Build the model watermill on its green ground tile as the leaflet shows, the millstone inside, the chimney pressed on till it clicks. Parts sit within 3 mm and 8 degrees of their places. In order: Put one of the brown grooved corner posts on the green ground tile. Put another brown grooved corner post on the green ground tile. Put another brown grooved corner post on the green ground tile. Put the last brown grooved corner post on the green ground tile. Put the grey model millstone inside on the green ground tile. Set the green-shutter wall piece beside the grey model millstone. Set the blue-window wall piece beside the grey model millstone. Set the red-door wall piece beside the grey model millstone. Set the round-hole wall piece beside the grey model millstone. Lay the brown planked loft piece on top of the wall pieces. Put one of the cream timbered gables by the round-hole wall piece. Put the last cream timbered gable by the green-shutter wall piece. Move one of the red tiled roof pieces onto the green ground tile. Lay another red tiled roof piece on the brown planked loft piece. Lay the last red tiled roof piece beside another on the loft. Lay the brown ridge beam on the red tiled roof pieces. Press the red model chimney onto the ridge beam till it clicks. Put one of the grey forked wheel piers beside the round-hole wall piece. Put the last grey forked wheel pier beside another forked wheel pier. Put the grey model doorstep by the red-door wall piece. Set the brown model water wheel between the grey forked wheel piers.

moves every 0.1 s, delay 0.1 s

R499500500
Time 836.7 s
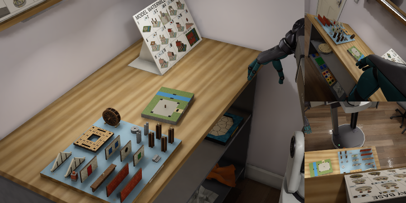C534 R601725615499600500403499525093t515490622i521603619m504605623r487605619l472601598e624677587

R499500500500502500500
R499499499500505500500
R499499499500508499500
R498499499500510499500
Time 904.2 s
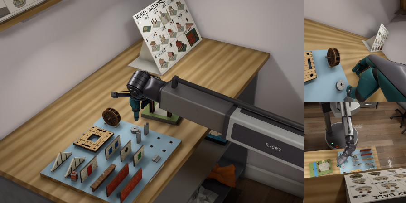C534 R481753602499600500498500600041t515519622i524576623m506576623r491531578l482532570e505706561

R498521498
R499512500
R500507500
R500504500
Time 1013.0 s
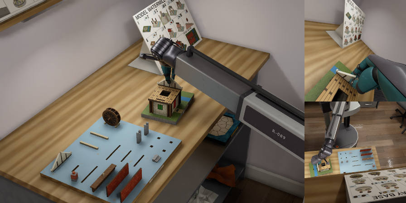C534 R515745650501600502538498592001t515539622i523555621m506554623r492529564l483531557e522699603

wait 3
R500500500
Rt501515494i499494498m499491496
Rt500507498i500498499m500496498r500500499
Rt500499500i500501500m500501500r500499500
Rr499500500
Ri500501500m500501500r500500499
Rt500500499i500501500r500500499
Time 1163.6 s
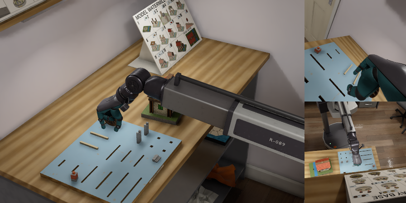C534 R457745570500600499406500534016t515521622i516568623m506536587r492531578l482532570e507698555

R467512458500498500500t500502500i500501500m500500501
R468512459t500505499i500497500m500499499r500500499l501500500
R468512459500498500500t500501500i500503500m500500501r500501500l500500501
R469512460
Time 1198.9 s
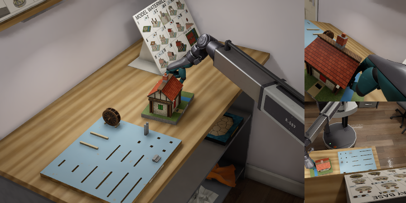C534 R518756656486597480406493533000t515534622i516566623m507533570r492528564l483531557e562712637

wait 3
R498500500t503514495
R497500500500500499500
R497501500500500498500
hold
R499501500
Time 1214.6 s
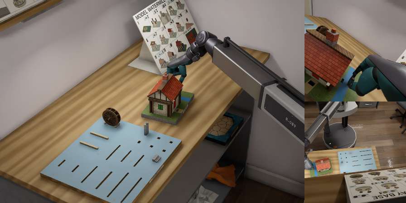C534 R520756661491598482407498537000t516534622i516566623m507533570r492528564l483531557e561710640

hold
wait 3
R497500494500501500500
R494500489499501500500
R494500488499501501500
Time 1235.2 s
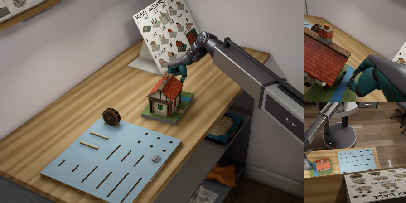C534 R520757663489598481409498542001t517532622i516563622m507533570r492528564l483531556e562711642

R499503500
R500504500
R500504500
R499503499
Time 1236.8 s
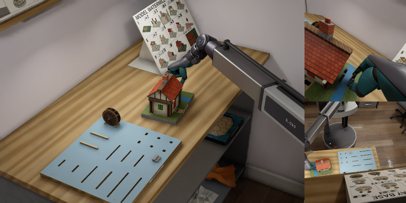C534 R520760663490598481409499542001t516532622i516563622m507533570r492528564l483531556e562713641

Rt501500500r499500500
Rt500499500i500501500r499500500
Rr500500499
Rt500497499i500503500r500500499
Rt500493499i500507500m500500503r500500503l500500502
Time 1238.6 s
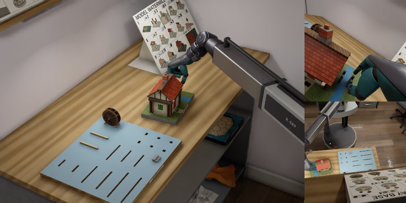C534 R521756663490598481409499542014t516524622i515571623m506537586r491531578l482532570e562710642

R499489500
R499495500
hold
hold
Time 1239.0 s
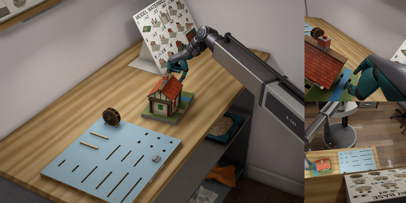C534 R521751664490598481409499542014t516524622i515571623m506537586r491531578l482532570e562706642

Rt499500500
Rt499496501i500506500
Rt499485502i499517499
Rt500476502i500527497
Rt501474500i501527496
Rt501481499
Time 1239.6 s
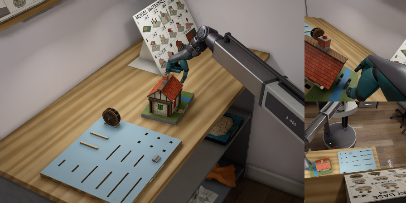C534 R521751664490598481409499542035t515512624i515586622m506537587r491531578l482532570e562706642

Rt500487498
hold
hold
R499491499t500501500i500498501
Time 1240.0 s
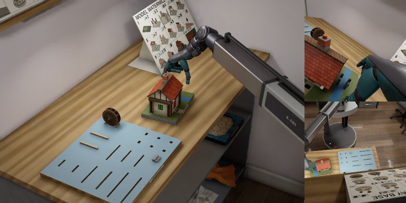C534 R521751664490598481409499542064t515491622i516603619m506537587r491531578l482532570e562706642

R499481499t500506500i499495502
R499467500t500509500i499492502
R499457500t500511500i499491503
R499452499t500510499i500491500
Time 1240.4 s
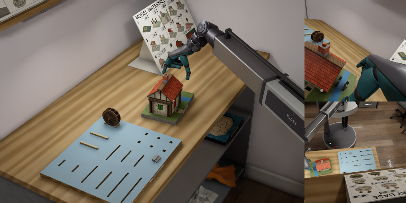C534 R521746664490598481409499542060t515494622i516600620m506537587r491531578l482532570e562699642

R499453497499501500500t500511492i500491495
R499463492499503501500t500511487i500490489
R499474485499506501500t500509487i501490486
R499487477500510501500t501509490i501490488
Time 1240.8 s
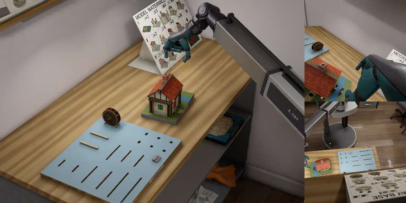C534 R521725662489598481410498543037t515510616i515586617m506537586r491531578l482532570e562683641

R498497470500513502500t501506495i501496493
R498507462499515502500t501505497i501497497
R498514457498517502500t500502499i500500499
R498517454498519503500t500504499i500496499m501499499r500500499l501500499
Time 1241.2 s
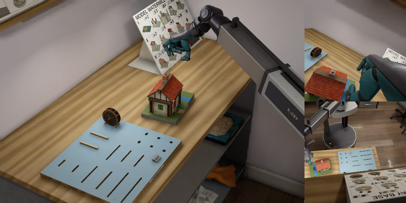C534 R520723650483597483419497559024t516518606i516578605m506537586r491531578l482532570e563682624

R497517455499519503500t500501499i500499500m501500500l501500500
R496516455499519502500t500501500i500499500
R495516455499519502500t501505499i501495499m500499499r500499498l501500499
R494516455499519502500t500501500i500499500m499500501r499500500l500500501
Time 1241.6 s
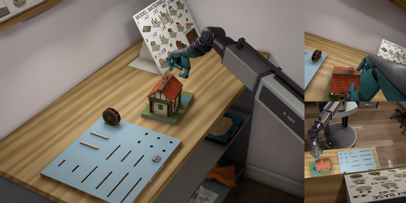C534 R519730632475596486439495579020t516521605i517576605m507536586r491531578l482532570e564690598

R494517455499519502500t500504499i500496499m500499499r500500498l500500499
R492517455499519503500t500498500i500501501m500501501r500500501l500500502
R491517456499519503500i500501501
R490517456498519502500
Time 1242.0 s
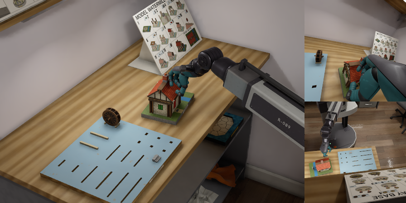C534 R516737613468595493463494593015t517524605i517573604m506536586r491531577l482532569e561697574

R489517456498519502500
R487517456498519502500t500499500r500500499
R485517457499519503500
R484517457499519503500
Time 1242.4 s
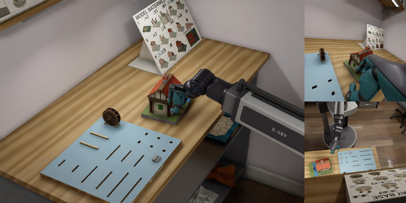C534 R512744595464593501490496599019t517522605i517575605m506537587r491531579l482532571e555704552

R483517458498519502500
R481517458498519502500
R481518458498519503500
R482520460498518503500
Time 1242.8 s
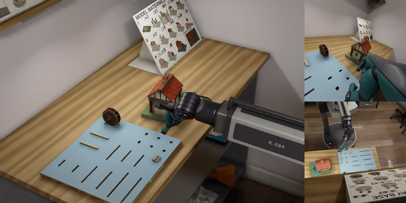C534 R505751577461592510518497598019t517521605i517575605m506537587r491531579l482532571e545710534

R483524463498517502500
R486527471498513501500
R491527481498509501500
R496521491
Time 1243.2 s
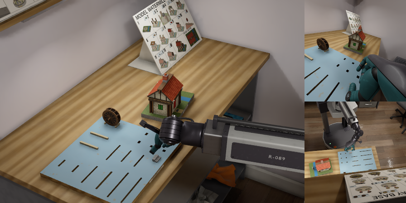C534 R498761562461590518541500591019t517521605i517575605m506537587r491531579l482532571e533717519

R498515497499502500500
R499508500
R499505501
hold
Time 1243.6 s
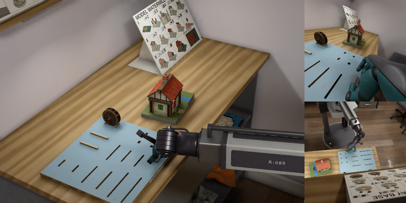C534 R497767559461590519545501589019t517521605i517575605m506537587r491531579l482532571e531723517

hold
R500500501
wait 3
R500501501
R500501502
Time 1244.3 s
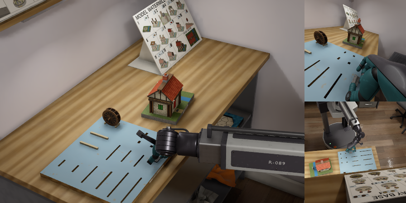C534 R497768560461590518545501589019t517521605i517575605m506537587r491531579l482532571e531723518

hold
hold
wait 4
R500505501500499500500
R501510501
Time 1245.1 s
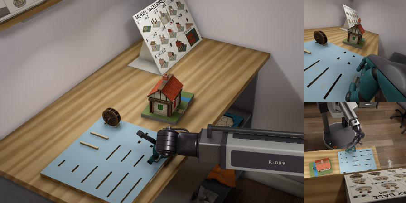C534 R498768560462590518545501589019t517521605i517575605m506537587r491531579l482532571e531723518

R501512501
R500510500
R500506500
hold
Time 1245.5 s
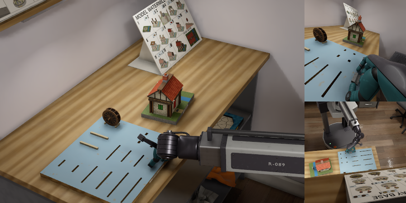C534 R498772560461590518545501590019t517521605i517575605m506537587r491531579l482532571e532727518

hold
Rt500503499i500496500
Rt500505499i500495500
Ri500495500
Rt501504500i501495500
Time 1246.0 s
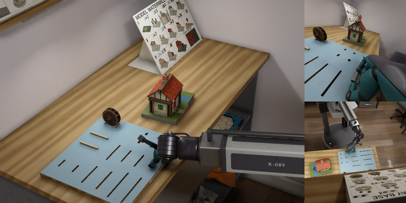C534 R498773560461590518544501590016t517523604i517572605m506537587r491531579l482532571e532727518

Ri501495500
Ri500499500
R499501501t499499500i500498499m500499500l501500500
Rt500502498i501495497m500498497r500499496l501500497
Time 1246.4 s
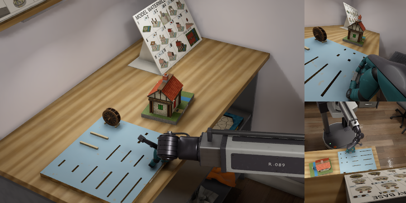C534 R498772560461590518544501590011t518526604i518569606m506537587r491531579l482532571e532727518

Rt500504498i501493497m500498496l502499496
Ri501495498m500498496r500499496
R499497500t500505498i501494498m500498496r500499496l502499496
R499491500m500498496r500499496l501499496
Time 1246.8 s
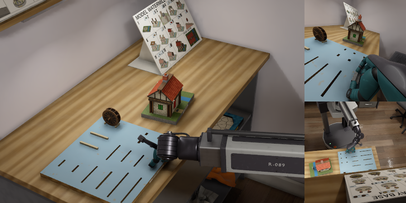C534 R498773560461590518544501590009t517526604i518567605m507535583r492530575l483531567e532727518

R500488500i501493498m500499496r500499496l501499496
R500489501m500499496r500499496l501499496
R499492501t501505498m500499496r500499496l501500497
R499495501m500499496r500499496
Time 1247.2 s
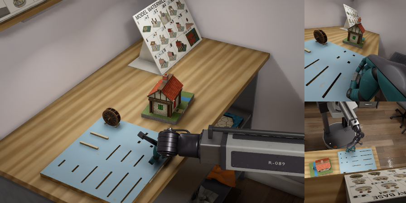C534 R498769560461590518544501590008t517527604i518568605m507533578r492529571l484530562e532724518

Rm500499496r500499496l500501498
hold
Rt500506498m500500497r500500496l500501498
hold
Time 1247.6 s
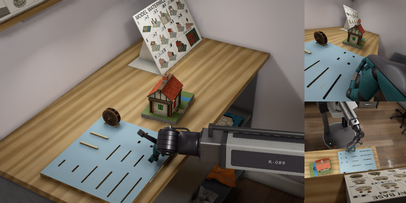C534 R498767560461590518544501590008t518527604i518567605m507532574r492528568l483530559e532723518

hold
Rm500501498r500500497
hold
hold
R503499508
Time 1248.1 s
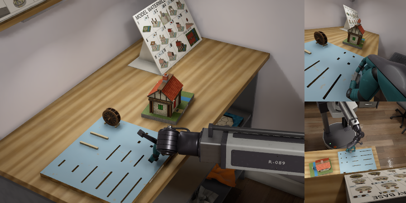C534 R498767560461590518544501590008t518527604i518567605m507533570r492528565l483531557e532723518

R507499517500499500500
R512499529
R516499539500499500500
R519498546500498500500
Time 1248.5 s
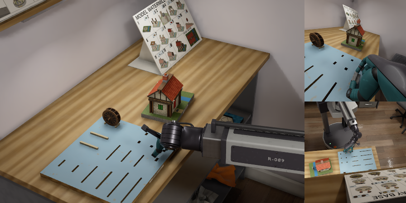C534 R502767568461590518543501590008t518527604i518567605m507533570r492528565l483531557e534722523

R520498549
R521497551500498500500
R521497551
R521498551501499501500
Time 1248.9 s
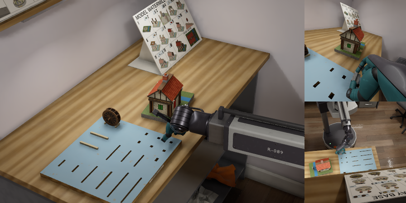C534 R510766589461591516540502591008t518527604i518567605m507533570r492528565l483531557e542721539

R520498551501499501500
R521498551501498500500
R521498551
R520498549501499500500
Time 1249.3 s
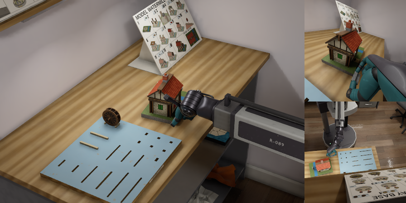C534 R519765610460590515538502592008t518527604i518567605m507533570r492528565l483531557e550721557

R519499546501499500500
R516501538501499500500
R511503528
R506505516
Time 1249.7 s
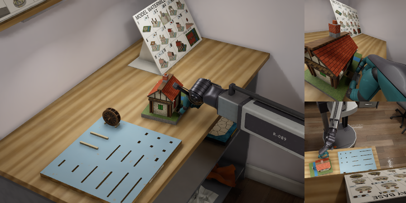C534 R527765627459590515537501593008t518527604i518567605m507533570r492528565l483531557e556721573

R502507507500500500500
R500506502
R499504501
hold
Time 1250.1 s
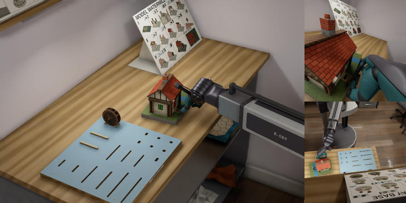C534 R528767630459590515536501593008t518527604i518567605m507533570r492528565l483531557e558723577

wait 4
R499500499
hold
hold
hold
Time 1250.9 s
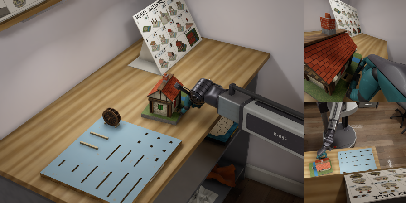C534 R528767630459590515537501593008t518527604i518567605m507533570r492528565l483531557e557723577

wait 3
R498500501
R496501502
R495501502
R494501502
R494501502
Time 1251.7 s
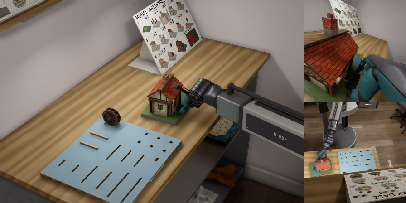C534 R527768631459590515537501593008t518527604i518567605m507533570r492528565l483531557e556723577

R494501503500500501500
R494501503
R495501502
R494501502t500506497r500501498
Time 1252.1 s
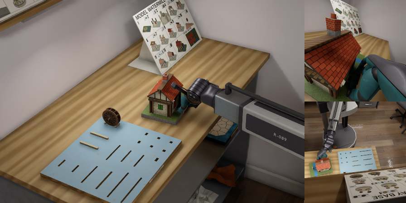C534 R524768632458590515537502593008t518527604i518567605m507533570r492528565l483531557e555723579

R494501503
R494501503
R495501502
R495501502
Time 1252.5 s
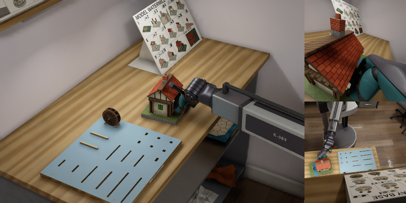C534 R522768633458590515537502593008t518527604i518567605m507533570r492529564l483531557e553724580

R494501502
R495501502
R497501501
hold
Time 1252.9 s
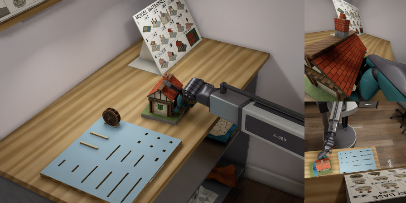C534 R521769634458590515537502593008t518527604i518567605m507533570r492529564l483531557e551724581

R499501500
R500502500
hold
R499501500
R499502500
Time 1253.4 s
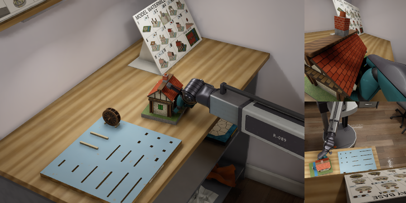C534 R521769634458590515537502593008t518527604i518567605m507533570r492529564l483531557e551725581

hold
hold
R499502500
R499503500
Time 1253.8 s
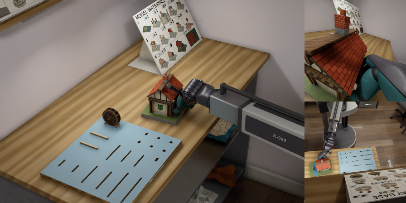C534 R521770634458590515537502593008t518527604i518567605m507533570r492529564l483531557e551725581

R499500500
hold
hold
hold
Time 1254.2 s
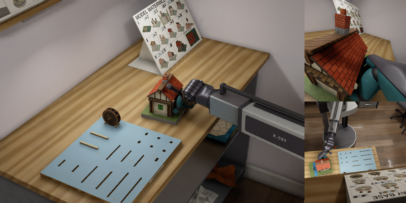C534 R521770634458590515537502593008t518527604i518567605m507533570r492529564l483531557e551725581

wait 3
R500501501
R500503500
R500504500
R499499500
hold
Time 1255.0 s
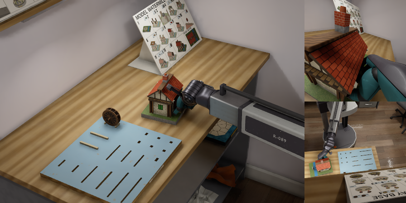C534 R521771634458590515537502593008t518527604i518567605m507533570r492529564l483531557e551726581

hold
hold
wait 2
R499498500
R499497500
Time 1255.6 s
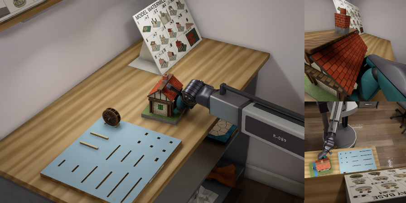C534 R521770634458590515537502593008t518527604i518567605m507533570r492529564l483531557e551725581

hold
R500499500
hold
hold
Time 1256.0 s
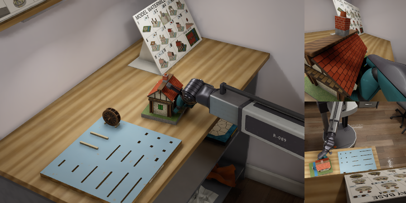C534 R521769634458590515537502593008t518527604i518567605m507533570r492529564l483531557e551725581

hold
R499501501
hold
R500501501
R500501500
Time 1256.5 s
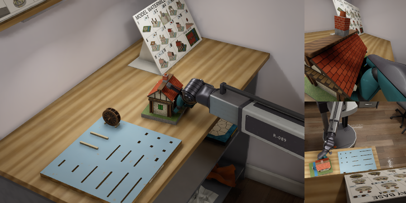C534 R521769634458590515537502593008t518527604i518567605m507533570r492529564l483531557e551725581

R499502500
R499502500
hold
R499500500
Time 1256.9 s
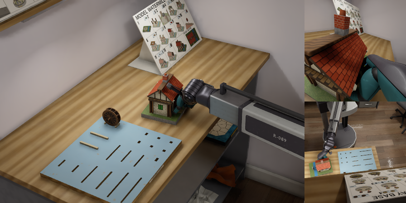C534 R521770634458590515537502593008t518527604i518567605m507533570r492529564l483531557e551725581

hold
hold
hold
hold
hold
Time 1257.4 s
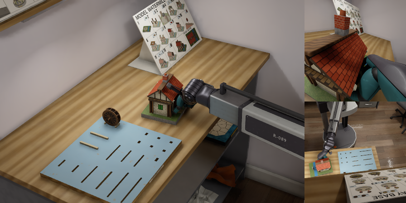C534 R521770634458590515537502593008t518527604i518567605m507533570r492529564l483531557e551725581

R500499500
R500497500
hold
hold
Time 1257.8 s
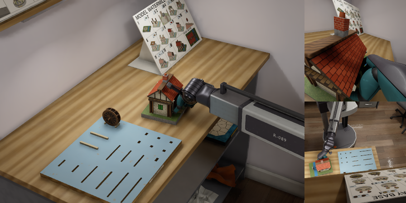C534 R521769634458590515537502593008t518527604i518567605m507533570r492529564l483531557e551724581

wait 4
R500501500
R500502500
R499502500
hold
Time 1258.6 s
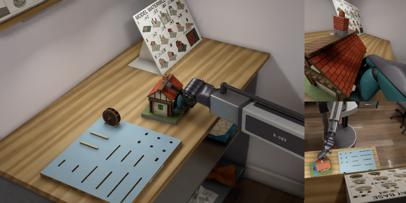C534 R521769634458590515537502593008t518527604i518567605m507533570r492529564l483531557e551725581

R499501500
R500502500
hold
R499500500
